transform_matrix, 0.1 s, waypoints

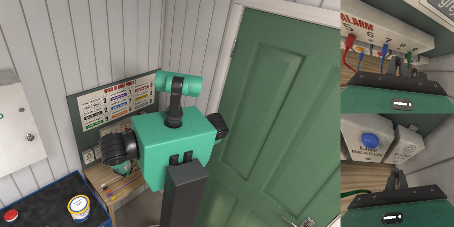R 731 -228 113, 76 -20 -62, 28 -76 59, 12. L 673 -58 265, 70 3 -71, 32 -91 28, 12. Base. Camera -586 339 1342, 72 -36 -59, -39 -92 9
right matrix: 0.585 0.275 0.763 0.731 0.617 -0.762 -0.198 -0.228 0.527 0.587 -0.615 0.113; gripper: 0.012
left matrix: 0.633 0.322 0.704 0.673 0.422 -0.906 0.035 -0.058 0.649 0.275 -0.709 0.265; gripper: 0.012
base: 0.000 0.000 0.000

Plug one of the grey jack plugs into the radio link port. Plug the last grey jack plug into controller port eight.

right matrix: 0.590 0.265 0.763 0.736 0.607 -0.768 -0.203 -0.227 0.532 0.583 -0.614 0.114; gripper: 0.000
left matrix: 0.633 0.322 0.704 0.677 0.422 -0.906 0.035 -0.056 0.649 0.275 -0.709 0.266; gripper: 0.000
base: 0.001 0.000 0.001
